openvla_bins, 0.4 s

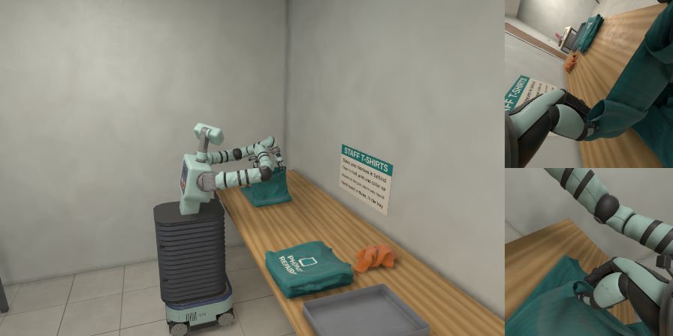R 27 27 2329, 1 95 31, -19 -30 93, 2, tips 13 32 104, 19 46 105, 4 48 105. L 201 5 2390, 22 90 39, -38 -29 88, 2, tips 13 -34 104, 18 -48 105, 3 -50 105. Base. Camera 960, -1 -95 -31

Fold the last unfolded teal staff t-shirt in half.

127 128 129 128 128 128 0 128 128 128 128 128 128 128 128 128 127 128 129 128 128 128 0 128 128 128 128 128 128 128 128 128 128 128 128
